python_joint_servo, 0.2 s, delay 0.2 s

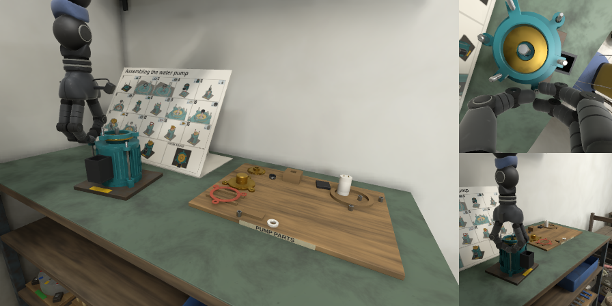R joints 95 17 -121 108 -60 -4 -10, 647 4 128, 0 0 -100, -99 -16 0, 0, tips 0 -12 158, 15 13 161, -15 6 158. Torso joints 885. Base. Camera 141 -498 303, 93 20 -30, 22 -97 4
arm.servo_j([1.662, 0.289, -2.111, 1.883, -1.055, -0.071, -0.176])
arm.gripper.move(0.000)
arm.move_thumb(0.000, -0.012, 0.158)
arm.move_index(0.015, 0.013, 0.161)
arm.move_middle(-0.015, 0.006, 0.158)
torso.move(0.885)
base.move(0.000, 0.000, 0.000)

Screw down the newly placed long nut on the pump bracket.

arm.servo_j([1.643, 0.296, -2.088, 1.875, -1.075, -0.081, 0.057])
arm.gripper.move(0.004)
arm.move_thumb(0.000, -0.015, 0.158)
arm.move_index(0.015, 0.015, 0.161)
arm.move_middle(-0.015, 0.010, 0.158)
torso.move(0.887)
